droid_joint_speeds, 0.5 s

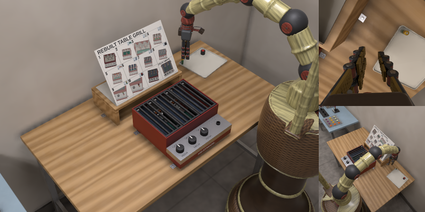R joints 2 40 26 63 1 52 -33, 744 -18 162, -2 1 -100, 51 -86 -2, 27. Torso joints 293. Base. Camera -339 1401 1503, 48 -53 -70, -74 -67 0

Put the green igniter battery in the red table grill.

[0.15, 0.58, -0.26, -0.57, -0.02, 0.24, -0.24, 0.80, 0.000, 0.000, 0.000, 0.000]
